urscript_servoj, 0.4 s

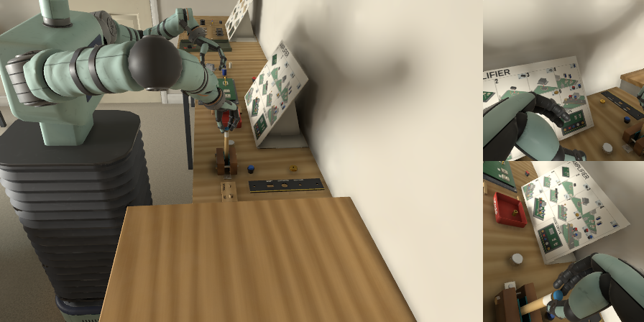R joints 106 52 -106 117 -139 48 -119, 466 -45 150, 0 0 -100, 82 58 0, 16, tips 12 25 105, 20 54 105, 6 53 105. L joints 18 64 4 131 98 -78 81, 425 226 243, 0 -64 -77, -100 0 0, 44, tips 12 -11 105, 20 -68 106, 5 -68 106. Torso joints 266. Base. Camera 429 -927 673, 8 80 -59, 100 -7 3
servoj([1.8520, 0.9113, -1.8414, 2.0504, -2.4183, 0.8408, -2.0722]) # right
rq_move(206) # right
set_thumb([0.012, 0.025, 0.105]) # right
set_index([0.020, 0.054, 0.105]) # right
set_middle([0.006, 0.053, 0.105]) # right
servoj([0.3093, 1.1201, 0.0706, 2.2796, 1.7044, -1.3589, 1.4104]) # left
rq_move(115) # left
set_thumb([0.012, -0.011, 0.105]) # left
set_index([0.020, -0.068, 0.106]) # left
set_middle([0.005, -0.068, 0.106]) # left
set_torso([0.266])
set_base([0.000, 0.000, 0.0000])

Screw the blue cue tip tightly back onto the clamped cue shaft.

servoj([1.8511, 0.9030, -1.8381, 2.0523, -2.4388, 0.8774, -2.0383]) # right
rq_move(239) # right
set_thumb([0.012, 0.027, 0.104]) # right
set_index([0.020, 0.045, 0.105]) # right
set_middle([0.006, 0.046, 0.105]) # right
set_index([0.020, -0.067, 0.106]) # left
set_middle([0.005, -0.067, 0.106]) # left
